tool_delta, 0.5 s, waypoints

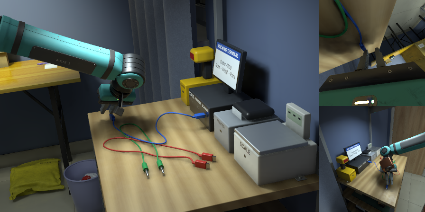R -216 474 1208, -47 71 52, -87 -27 -42, 19. Camera 1338, -3 37 93, 100 9 0

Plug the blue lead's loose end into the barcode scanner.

R504495507500500500500
